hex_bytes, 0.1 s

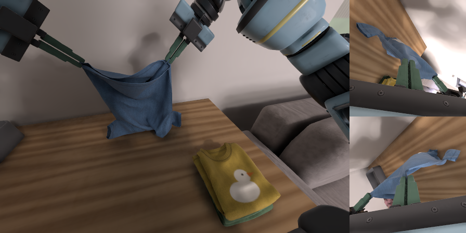R -14 80 394, -62 77 14, 78 62 1, 2. L -243 70 312, 41 74 53, 51 -67 54, 2. Base. Head -16 38. Camera 1165, 0 62 78, 100 0 0

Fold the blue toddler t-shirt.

80A76F76A85F8238C6FD783D8897827C47FE790FE0800800800800800
